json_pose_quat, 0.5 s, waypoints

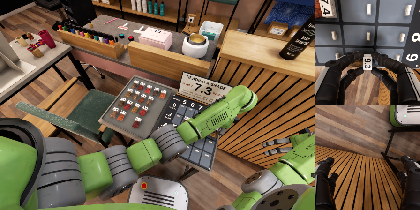R 357 -505 75, 0 0 -100, 0 100 0, 126, tips 18 -74 147, 18 74 147, -18 74 147, -18 -74 147. L 437 -230 42, 0 0 -100, 97 -25 0, 13, tips 19 15 146, 18 -15 147, -18 -14 147, -18 15 146. Base. Head 10 56. Camera 102 9 685, 54 10 -83, 18 -98 0
{"right": {"position": [0.357, -0.505, 0.075], "rotation": [0.000, 0.000, -1.000, -0.001], "gripper": 0.126, "thumb": [0.018, -0.074, 0.147], "index": [0.018, 0.074, 0.147], "middle": [-0.018, 0.074, 0.147], "ring": [-0.018, -0.074, 0.147]}, "left": {"position": [0.437, -0.230, 0.042], "rotation": [0.001, -0.791, -0.612, 0.000], "gripper": 0.013, "thumb": [0.019, 0.015, 0.146], "index": [0.018, -0.015, 0.147], "middle": [-0.018, -0.014, 0.147], "ring": [-0.018, 0.015, 0.146]}, "base": [0.000, 0.000, 0.000], "head": [0.181, 0.982]}

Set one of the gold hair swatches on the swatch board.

{"right": {"position": [0.357, -0.504, 0.075]}, "left": {"position": [0.438, -0.230, 0.038], "rotation": [-0.006, -0.799, -0.602, 0.009], "gripper": 0.000, "thumb": [0.019, 0.012, 0.146], "index": [0.018, -0.011, 0.145], "middle": [-0.018, -0.012, 0.146], "ring": [-0.018, 0.013, 0.145]}}
